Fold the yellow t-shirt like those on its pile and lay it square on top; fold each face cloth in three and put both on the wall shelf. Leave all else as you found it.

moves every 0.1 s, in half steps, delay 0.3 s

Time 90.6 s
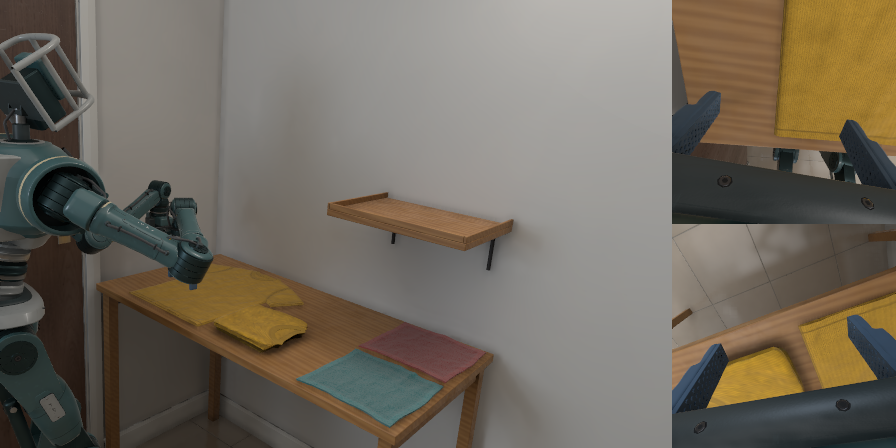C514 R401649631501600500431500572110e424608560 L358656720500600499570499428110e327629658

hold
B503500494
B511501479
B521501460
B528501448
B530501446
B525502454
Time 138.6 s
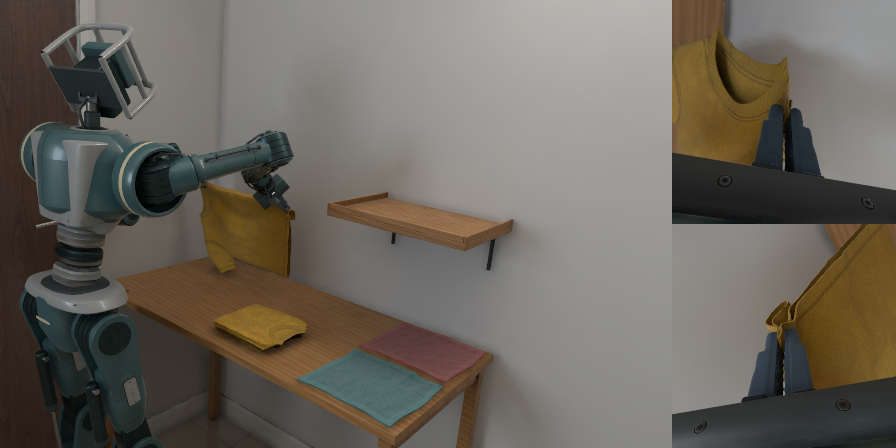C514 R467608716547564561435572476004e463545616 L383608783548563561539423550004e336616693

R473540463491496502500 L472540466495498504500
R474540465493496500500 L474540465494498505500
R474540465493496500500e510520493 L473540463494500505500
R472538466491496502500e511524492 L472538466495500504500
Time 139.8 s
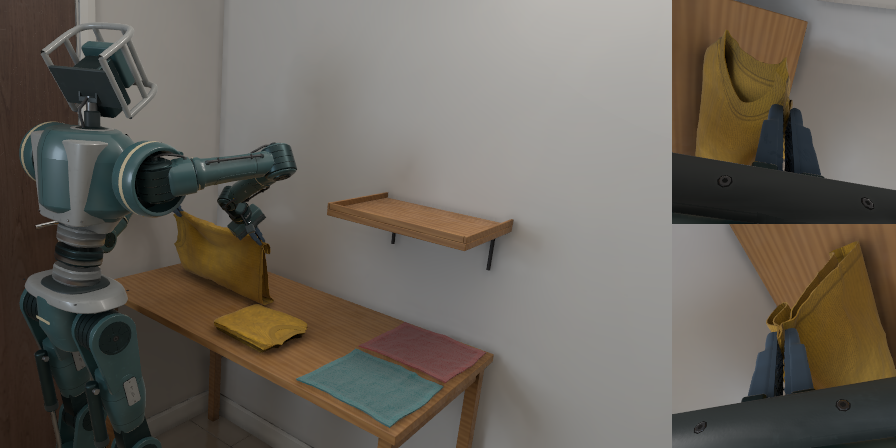C514 R449634693542575552436565458004e466554614 L364634760541574553546433558004e323635671

R488518484 L488516484498500501500
R492514489497498500500 L492512489498500501500
R495508494 L495508494
L498504497498500501500
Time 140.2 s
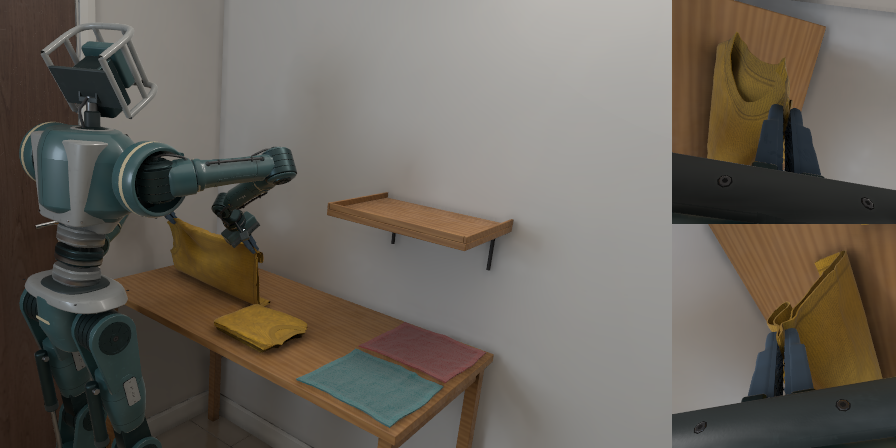C514 R446638689540576551436563456004e466555614 L361638756540576551547435559004e320637668

hold
hold
hold
hold
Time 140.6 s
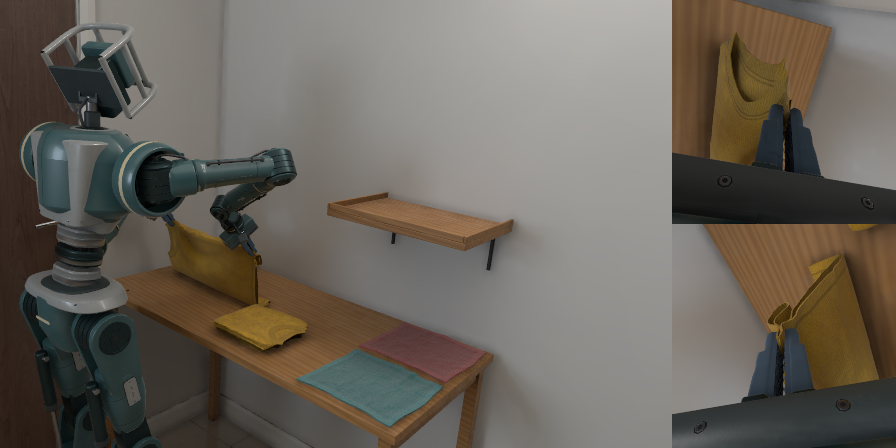C514 R445640688540577550437563455004e466556614 L360640754540577551548436560004e319637666

hold
hold
hold
hold
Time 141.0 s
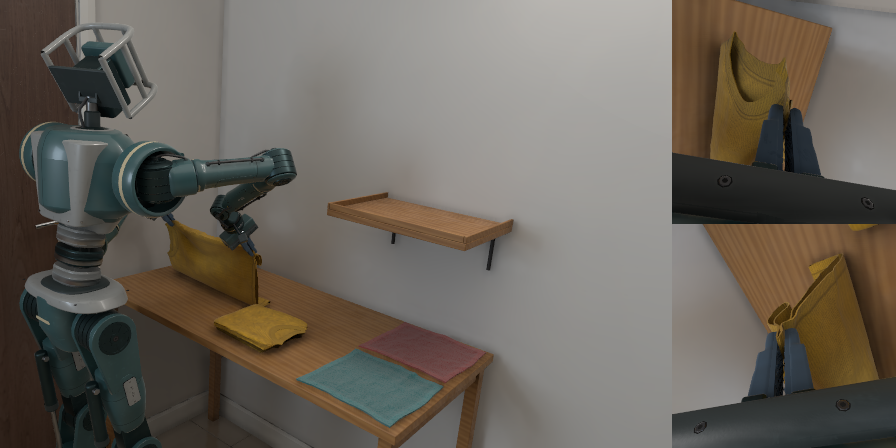C514 R445640688540577550437563455004e466556614 L360640755540577551548436560004e320637666

hold
hold
hold
hold
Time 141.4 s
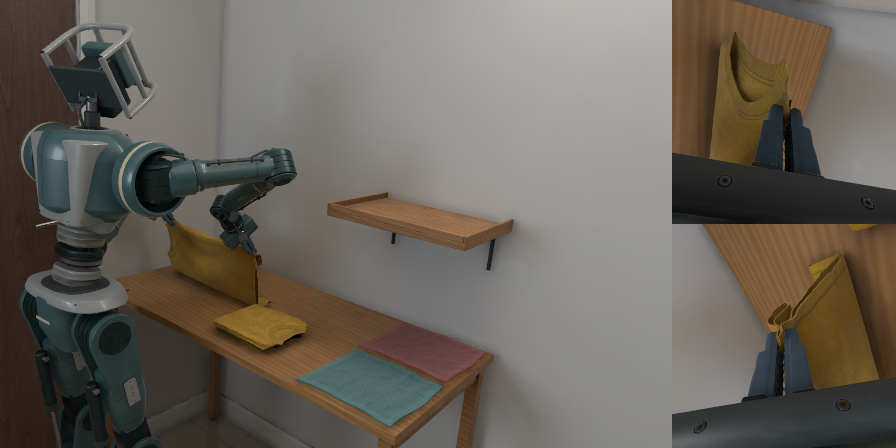C514 R445640688540577550437563455004e466556614 L360640755540577551548436560004e319637666

R496504498 L499504498
R494508495498500501500 L496508495499500498500
R490514490 L492512489
R488516484497498502500 L488516484
R485520479496496501500 L485520479498500501500
R482524476496496501500 L482526476
R480530473496496501500 L478530474498500501500
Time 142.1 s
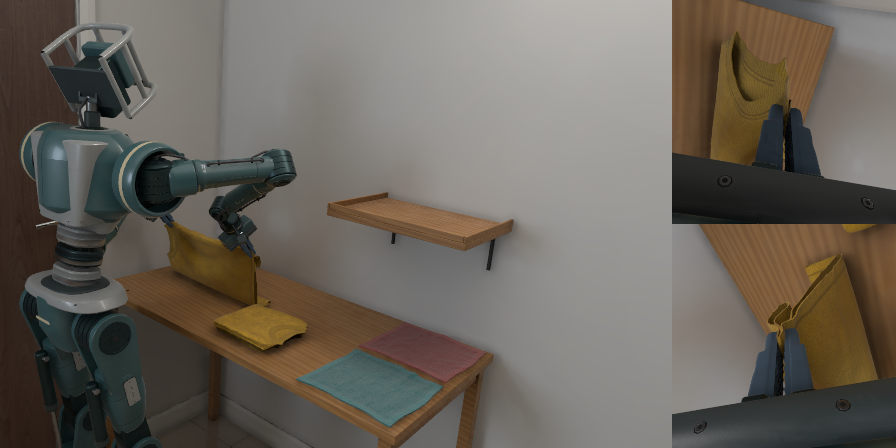C514 R444641687540577550437562454004e466557615 L359641753540577550547436560004e319638665

R477534469494496499500 L476534471498500501500
R476534468493496500500 L476534468497500502500
R472534466494496502500 L475536466
R475534466494496502500 L476536468
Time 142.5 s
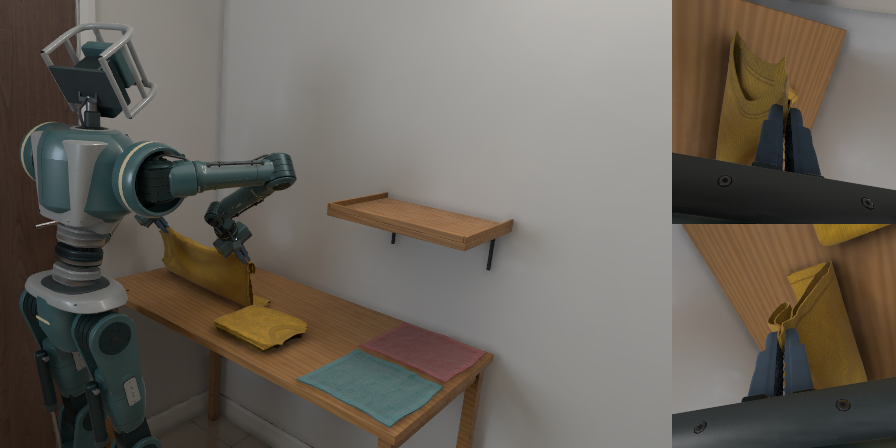C514 R440646682538579549437560451004e466560615 L356646749540577550548436561004e316640658

R475536466493496500500 L475536466498500501500
R476534468493496500500 L476534468
R473536467494496502500 L475536469497500502500e460502463
R476534468496496501500 L476534468e446500468
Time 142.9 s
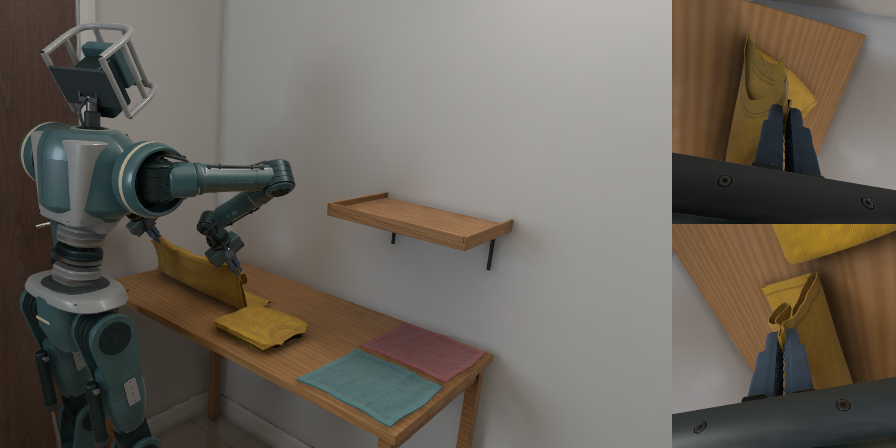C514 R434654675536581546438558446004e466565616 L350654742539578549548438561004e311642649

R475536466494496499500 L476534468e454498465
R473534467493496500500 L475536466498500501500e469496458
R475534469494496502500 L475536466
R476536468494496502500 L473536467498500501500
